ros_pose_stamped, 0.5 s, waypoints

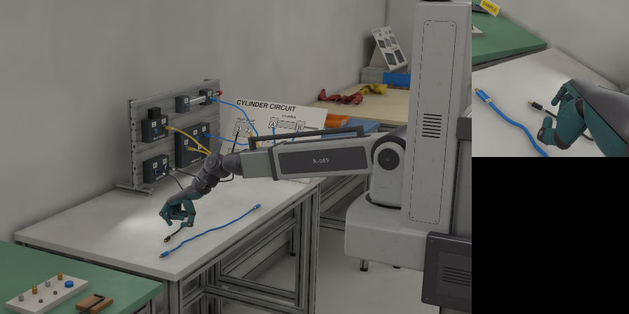R 698 46 34, -3 25 -97, 99 16 1, 11, tips 18 27 103, 17 69 106, 6 36 87, -9 31 78, -18 32 70. Base. Camera -368 1720 809, 44 -86 -27, -89 -46 0
pose: {position: {x: 0.6983, y: 0.0462, z: 0.0342}, orientation: {x: -0.642, y: -0.756, z: -0.085, w: 0.095}}
gripper: {position: 0.0106}
thumb: {thumb_x: 0.0176, thumb_y: 0.0268, thumb_z: 0.1035}
index: {index_x: 0.0173, index_y: 0.0689, index_z: 0.1056}
middle: {middle_x: 0.0063, middle_y: 0.0360, middle_z: 0.0865}
ring: {ring_x: -0.0087, ring_y: 0.0310, ring_z: 0.0780}
little: {little_x: -0.0182, little_y: 0.0318, little_z: 0.0701}
base: {forward: 0.0000, left: 0.0000, turn_left: 0.000}

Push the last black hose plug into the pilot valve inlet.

pose: {position: {x: 0.6998, y: 0.0532, z: 0.0273}, orientation: {x: -0.634, y: -0.762, z: -0.087, w: 0.096}}
thumb: {thumb_x: 0.0176, thumb_y: 0.0275, thumb_z: 0.1039}
index: {index_x: 0.0169, index_y: 0.0693, index_z: 0.1052}
middle: {middle_x: 0.0062, middle_y: 0.0362, middle_z: 0.0868}
ring: {ring_x: -0.0089, ring_y: 0.0309, ring_z: 0.0768}
little: {little_x: -0.0178, little_y: 0.0320, little_z: 0.0707}
base: {forward: -0.0002, left: 0.0000, turn_left: 0.000}
